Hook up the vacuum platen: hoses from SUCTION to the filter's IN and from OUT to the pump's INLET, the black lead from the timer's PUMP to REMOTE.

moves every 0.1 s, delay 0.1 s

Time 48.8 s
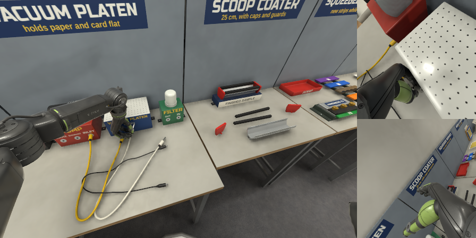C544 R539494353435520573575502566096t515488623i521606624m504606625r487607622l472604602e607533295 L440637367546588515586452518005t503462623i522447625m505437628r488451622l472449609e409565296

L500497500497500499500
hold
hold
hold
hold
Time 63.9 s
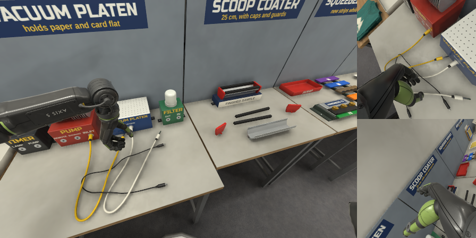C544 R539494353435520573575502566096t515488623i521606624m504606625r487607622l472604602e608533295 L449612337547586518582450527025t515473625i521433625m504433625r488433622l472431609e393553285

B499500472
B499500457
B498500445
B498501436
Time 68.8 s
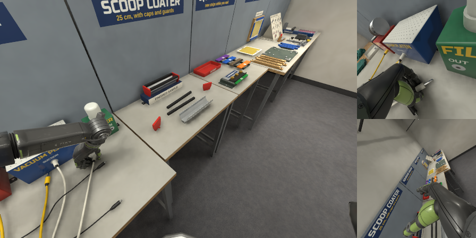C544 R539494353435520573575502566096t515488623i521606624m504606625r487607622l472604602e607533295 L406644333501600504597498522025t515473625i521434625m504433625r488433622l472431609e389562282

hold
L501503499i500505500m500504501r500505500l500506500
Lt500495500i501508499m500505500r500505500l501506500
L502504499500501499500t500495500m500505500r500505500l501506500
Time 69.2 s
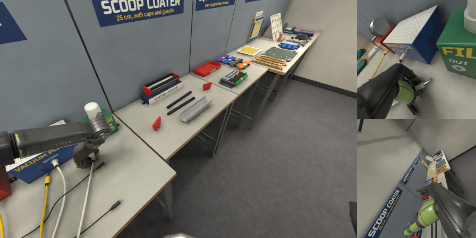C544 R538494353435520573575502566096t515488623i521606624m504606625r487607622l472604602e607533296 L405644333501600504597498522016t515468625i521437626m504438625r488438622l472436610e389562282

Lt500499500i500502500m500505500r500505500l500506500
Lt500497499i500502499m499500500r500505500l500505500
Lt501486496i499508498m500502499
Lt502475490i499514495m500505497r500503500
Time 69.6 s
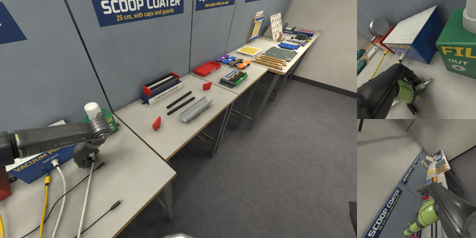C544 R538494353435520573575502566096t515488623i521606624m504606625r487607622l472604602e607533296 L405644333501600504598498522013t515468625i521439626m504441625r488444622l472443610e389562282

Lt504468486i499518493m501508497
hold
hold
Lr501506498
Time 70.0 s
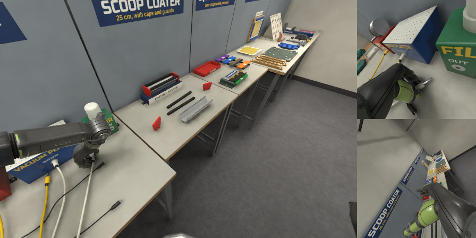C544 R538494353435520573575502566096t515488623i521606624m504606625r487607622l472604602e607533296 L405644333501600504598498522009t515464624i521440626m504441625r487444623l473444610e389562282

Ll500501500
hold
hold
hold
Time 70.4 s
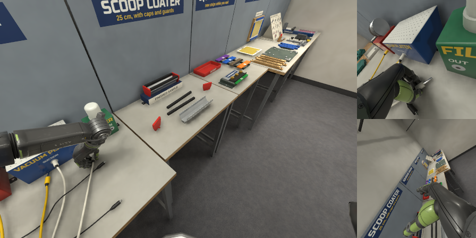C544 R538494353435520573575502566096t515488623i521606624m504606625r487607622l472604602e607533296 L405644333501600504598498522009t516464624i521440626m504441625r488445622l472445610e389562282

hold
L502494499
L503484499501499498500e497489498
L509475502504494496500
L517474503506489493500
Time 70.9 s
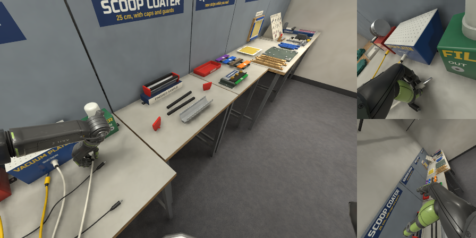C544 R538494353435520573575502566096t515488623i521606624m504606625r487607622l472604602e608533295 L407640333503600505597496523009t516464624i522440626m504441625r488445622l472445610e389561281

L527478505507487491500
L533483508507486490500
L536488511507485489500
L536493512507485488500
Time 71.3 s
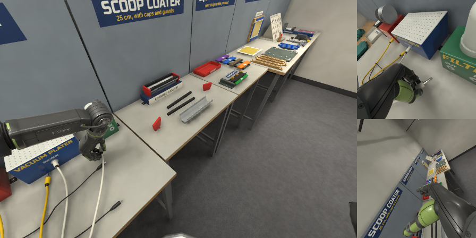C544 R539494353435520573575502566096t515488623i521606624m504606625r487607622l472604602e608533295 L419632337514598517589480541009t516464624i522440626m504441625r488445623l472445610e390558283

L536496512507485488500
L535498512506486487500
L530500512505487487500
L524502512505488488500
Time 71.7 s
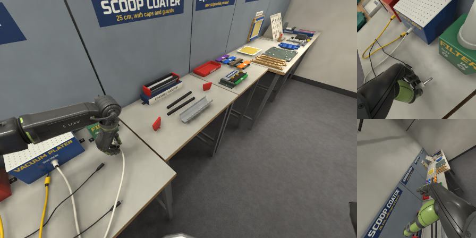C544 R539494353435520573575502566096t515488623i521606624m504606625r487607622l472604602e608533295 L435630343526592531573461556009t516465624i522440626m504441625r488445623l472445610e394561286

L514504510504490490500
L505505507502493493500
L500503504501497496500
hold
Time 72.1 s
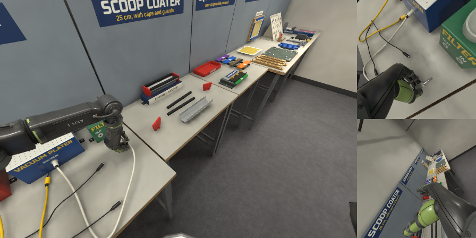C544 R538494353435520573575502566096t515488623i521606624m504606625r487607622l472604602e608533295 L440632347532587538560450563009t516465624i522440626m504441625r488445623l472445610e396564287

hold
hold
L493502505501500501500
L485505512
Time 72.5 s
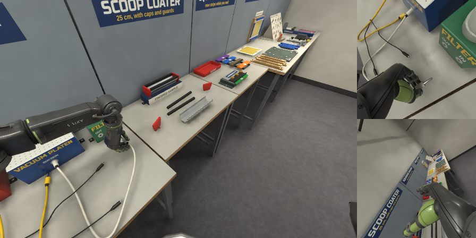C544 R539494353435520573575502566096t515488623i521606624m504606625r487607622l472604602e608533295 L440633348533586539559449562009t516465624i522440626m504441625r488445623l472445610e396564287

L479507518500501501500
L475507521501501502500
L475505521
L478502519
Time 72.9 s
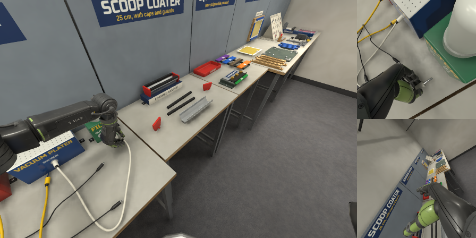C544 R539494353435520573575502566096t515488623i521606624m504606625r487607622l472604602e608533295 L432636355532586539561450561009t516464624i522440626m504441625r488445623l472445610e398565288

L484499514500500500500
L489499509
L492498507
L493498506
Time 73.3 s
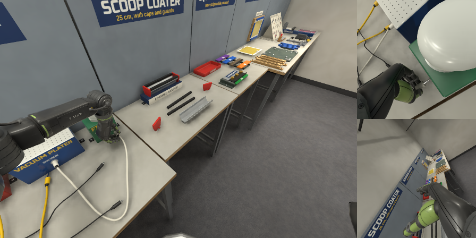C544 R539494353435520573575502566096t515488623i521606624m504606625r487607622l472604602e608533295 L424636362531587539561450561009t516464624i522440626m504441625r488445623l472445610e400566290

L495499503
L498499500
hold
hold
hold
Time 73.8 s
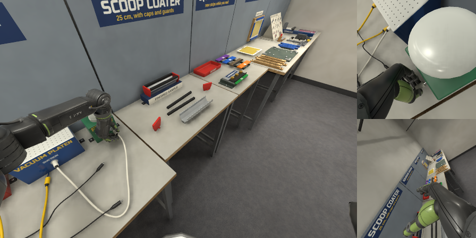C544 R539494353435520573575502566096t515488623i521606624m504606625r487607622l472604602e608533295 L422636364531587539562450561009t516465624i522440626m504441625r488445623l472445610e401566291

L498498501t504465483i498521492m500510496r500506497
L496498503t506454472i498528487m501513494r501508496
L496498504t507453470i498529486m501514493
L495498504t507452470i499530486l500501500
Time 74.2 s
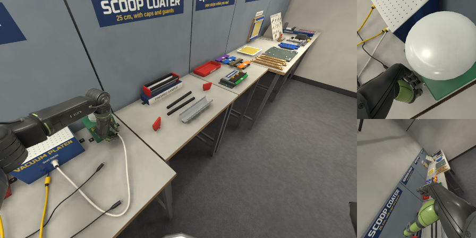C544 R539494353435520573575502566096t515488623i521606624m504606625r487607622l472604602e608533295 L422636365531587539562450561009t515464624i520440626m504442625r487445622l472445610e402566291

L494498505
L492498506
L493498506
L493497506i498531485m501515493l500501500
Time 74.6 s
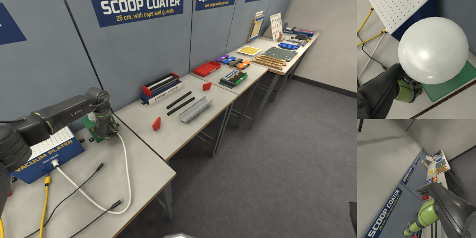C544 R539494353435520573575502566096t515488623i521606624m504606625r487607622l472604602e607533295 L420636367531587538562451561008t515463624i521439626m504441625r488445622l472446610e403566292

L492497507
L490497508
L489497510502499500500
L488496511
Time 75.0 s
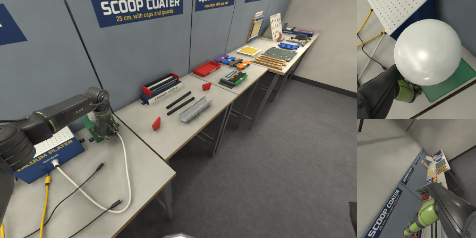C544 R538494353434519573575502566096t515488623i521606624m504606625r487607622l472604602e607533296 L419636368532587537562451562008t515463624i520439627m504440626r488444622l472447610e404566294

L486496512
L489497510t508453469i499532484m501517491
L492496507
hold
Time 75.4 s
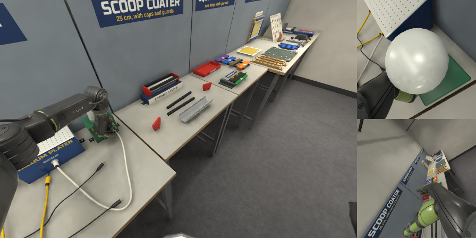C544 R538494353434520573575502566096t515488623i521606624m504606625r487607622l472604602e607533296 L418636370532587537561451562008t514463624i520439627m503440626r488444623l472447610e406566295

hold
hold
L494497503
L497498500
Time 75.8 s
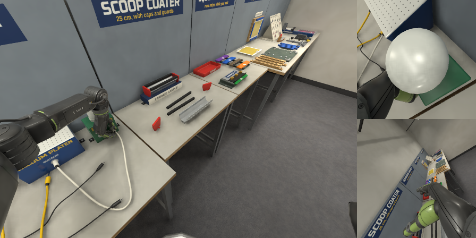C544 R538494353434519573575502566096t515488623i521606624m504606625r487607622l472604602e607533296 L418636370532587538561451562008t514462624i520439627m503440626r488444623l472447610e405566295

L499499498
L501499496
hold
hold
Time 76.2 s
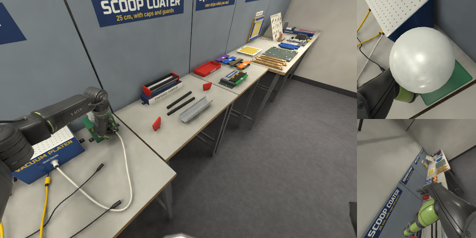C544 R538494353435520573575502566096t515488623i521606624m504606625r487607622l472604602e608533295 L419636368531586539561450561008t515463624i521439627m503441626r488444622l472447610e404566292

hold
hold
Lt507453471i498530486m501515493r500508496
Lt504464481i499523490m501510495r500503498l500496500
Lt501489495i499507496m501500498r500495499l500492500
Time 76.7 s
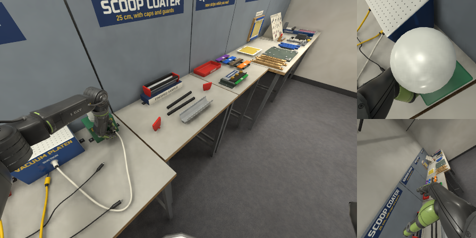C544 R539494352435520573575502566096t515488623i521606624m504606625r487607622l472604602e608533295 L419636368531586540561450561008t516463624i521439627m503442626r488444622l472447610e403566292

Lt499508500i499496499m501492500r500491499l500488500
Lt499511500i499494499m501492500r500489500l499489500
Lt499511500i500494499m500492500r500492500l500492500
Li500496500m500497500l500495500
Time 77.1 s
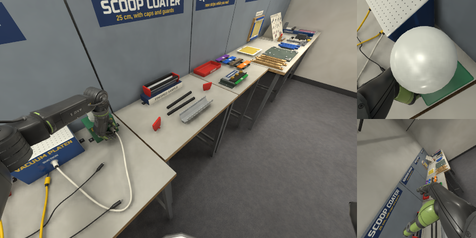C544 R539494352435520573575502566096t515488623i521606624m504606625r487607622l472604602e608533295 L419636368531586539561450561018t515468624i521436625m504436625r487436621l472436610e403566292

Lt500502500i500499500
L500499499t500499500m500501500
Li500501500r500501500
L500497497
L500490490
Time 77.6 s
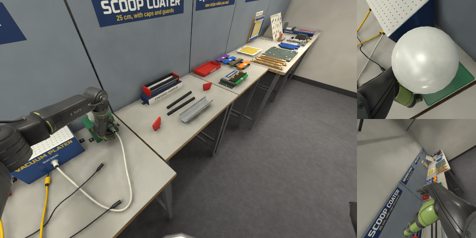C544 R539494353435520573575502566096t515488623i521606624m504606625r487607622l472604602e608533295 L419636368531586539561450561026t515474624i521433625m504433625r488432621l472431610e403566292

L501482482500500501500
L500476470502499507500
L497474460504498513500
L491476453506498519500
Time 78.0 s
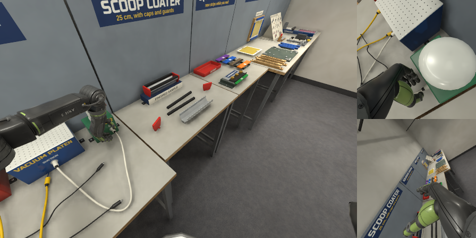C544 R539494353434520573575502566096t515488623i521606624m504606625r487607622l472604602e608533295 L419630360527587540563452561026t515473624i521433625m504433625r488433621l472431610e396562287

L484480451506497522500e477484478
L478485452505497523500e481487480
L473488454504497522500e482492480
L470492457502498519500e484496479
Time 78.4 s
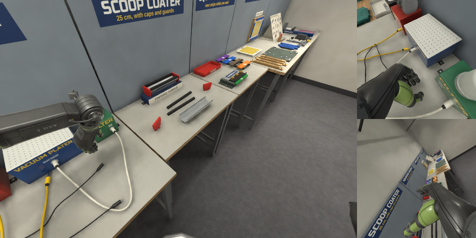C544 R539494353434520573575502566096t515488623i521606624m504606625r487607622l472604602e608533295 L412621341499587549573467560026t515473624i521433625m504433625r488433621l472431610e385555278

L467495457499499515500e483498475
L465498458494500511500e482499471
L464500460491501507500e481498467
L462504462487502501500e481498462
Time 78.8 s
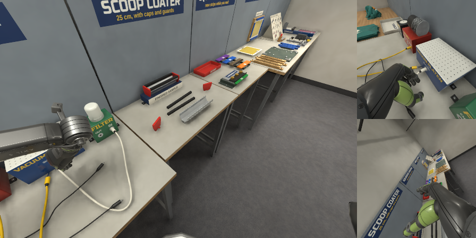C544 R538494353434520573575502566096t515488623i521606624m504606625r487607622l472604602e608533295 L399619325480585549578483560026t515473624i521433625m504433625r488433621l472431610e377554266

L462508464483503495500
L463516468479503490500
L467521474477504487500
L477523484480504488500
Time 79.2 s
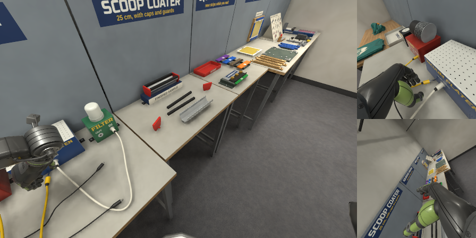C544 R538494353434520573575502566096t515488623i521606624m504606625r487607622l472604602e608533295 L381623307486595526580495559026t515473624i521433625m504433625r488433621l472431610e370554250

L488522492485503490500
L497513497492501495500
hold
L501498499500500500500
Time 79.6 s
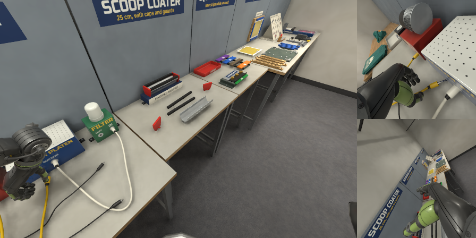C544 R538494353435520573575502566096t515488623i521606624m504606625r487607622l472604602e608533295 L375632301501600504582497557026t515473624i521433625m504433625r488433621l472431610e370555249

hold
hold
hold
hold
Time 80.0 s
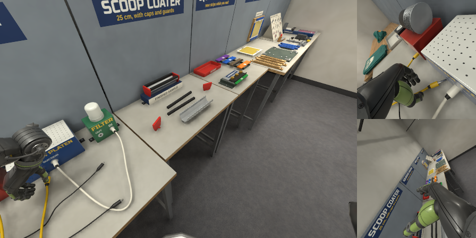C544 R538494353435520573575502566096t515488623i521606624m504606625r487607622l472604602e608533295 L375632301501600504582497557026t515473624i521433625m504433625r488433621l472431610e370555249

hold
L502499499
hold
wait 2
L496502505500503500500
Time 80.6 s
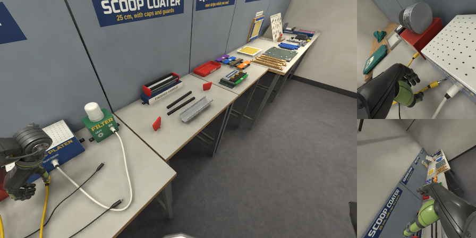C544 R538494353435520573575502566096t515488623i521606624m504606625r487607622l472604602e608533295 L375632301501600504582497557026t515473624i521433625m504433625r488433621l472431610e370555249

L491507511500507500500
L489513514501509500500
L491518512501509501500
L494518507501506501500
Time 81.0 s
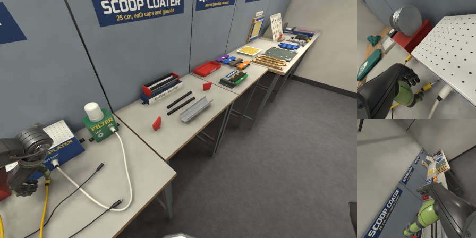C544 R538494353435520573575502566096t515488623i521606624m504606625r487607622l472604602e608533295 L372635305502600504587496550026t515473624i521433625m504433625r488433621l472431610e370556251

L498516503
L501513500500501500500
L501510499
L501505499
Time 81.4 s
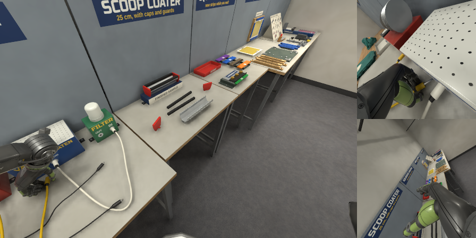C544 R538494353435520573575502566096t515488623i521606624m504606625r487607622l472604602e608533295 L370644307501600504589497545025t515473624i521433625m504433625r488433621l472431610e371559253

L501503499
Lm500499501
hold
Lt500497500i500504500m500503501r500504500l500506500
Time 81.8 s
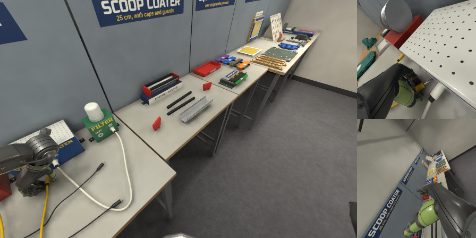C544 R538494353435520573575502566096t515488623i521606624m504606625r487607622l472604602e607533296 L370644308500600504590498545025t515473624i521434625m504434624r488433621l472431610e371559254

hold
Lt500497501m500504501r500504500l500506500
Lt500497500i500504500m500504500r500504500l501506500
Lt500497500i500504500m500504500r500504500l501506500
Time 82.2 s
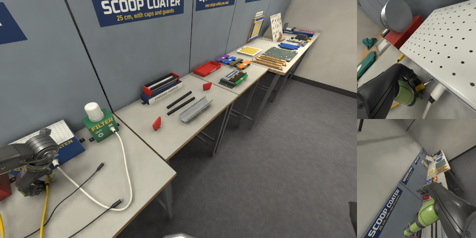C544 R538494353435520573575502566096t515488623i521606624m504606625r487607622l472604602e608533296 L370644307500600504589498545019t515471624i521436625m504437625r488437621l472437610e371559254

Lt500495500i500504500m500504500r500504500l500506500
Li500505500m500504500r500504500l500506499
Lt500501500i500506500m500502500r500504500
Li500506500m500499500r500505500l500503500
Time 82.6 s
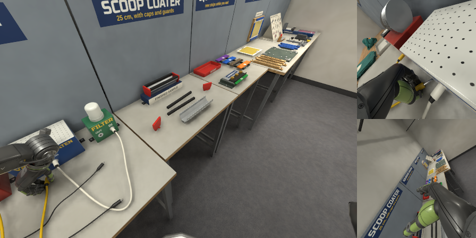C544 R538494353435520573575502566096t515488623i521606624m504606625r487607622l472604602e607533296 L370644308500600504589498545013t515468625i521438626m504441625r488442621l472445609e371559254

Li500507499r500505500
Li500508499r500505500
Lt500497500i500504499r500502500l500499500
Lt501486496i499508497m500503499
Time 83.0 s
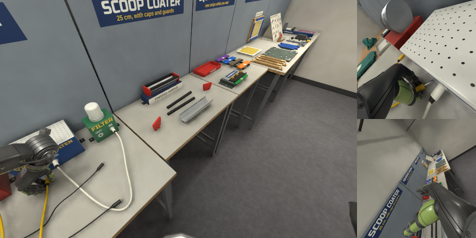C544 R538494353435520573575502566096t515488623i521606624m504606625r487607622l472604602e608533296 L370644308500600504589498545015t515471625i521442626m504440625r488448622l472447609e371559254

Lt502475491i499514494m500507497
Lt504468487i498518492m500509497
Lt504471488
hold
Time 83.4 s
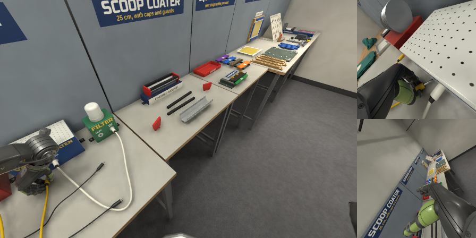C544 R538494353435520573575502566096t515488623i521606624m504606625r487607622l472604602e608533296 L370644308500600505589498545009t515466624i520442626m503443624r487447622l472446609e371559254

Lt504471487i500519492m501507497r500502500l500501500
Lt504471488
hold
hold
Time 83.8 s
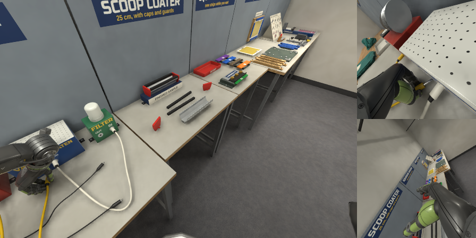C544 R538494353435520573575502566096t515488623i521606624m504606625r487607622l472604602e607533296 L370644308500600505590498544009t514466624i518442626m503443625r487447622l472446609e371559254

hold
L504493495
L508481494500499498500
L517468499503497497500t503474489i503519493r500502499l500501500e497488494
L527463503505495495500t502479492i503516495m501505498e498487497
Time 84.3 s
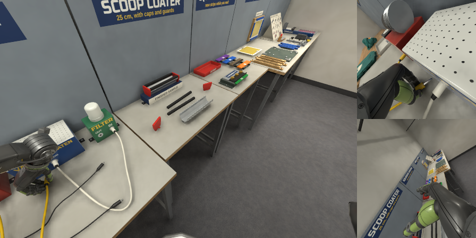C544 R538494353435520573575502566096t515488623i521606624m504606625r487607622l472604602e608533295 L371642307501600504590497544009t515466624i517442626m503443625r487448622l472447609e371558252

L537465507506494494500e502489504
L545471510506493493500t503475491i498517494m501506498
L549477514506493492500t503472489i498519493m500508497
L550483516506493492500t504470487i498521491m500509496l501501500
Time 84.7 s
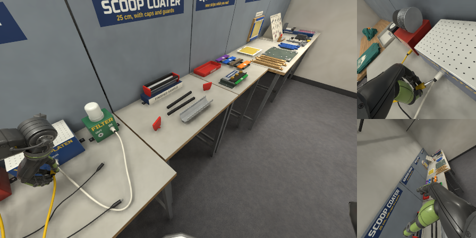C544 R538494353435520573575502566096t515488623i521606624m504606625r487607622l472604602e608533296 L384628310508599513585487551009t515466624i522442627m504442625r487447622l472448609e371553253

L550490518506493492500t504469487r501504499
L549496521506493491500i495520492
L548502524506493491500i490516494m501510496r501507497l500501500
L546508526506493491500e519504531
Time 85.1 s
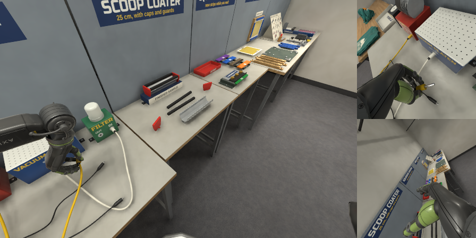C544 R538494353435520573575502566096t515488623i521606624m504606625r487607622l472604602e608533295 L409622319519595524576471558008t513467624i530447625m504442626r487446623l473448609e376552264

L542515528506493490500t506467486i491517493m501511496l500501500e519506529
L536519529506493489500i496522491l500501500
L522519524505495491500
L509515518504496493500
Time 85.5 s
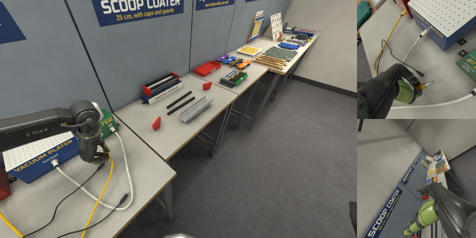C544 R538494353435520573575502566096t515488623i521606624m504606625r487607622l472604602e607533295 L425627330527590533566457562008t514465624i518442627m504443626r487449622l473449609e384555276

L502508510
L500502503
hold
hold
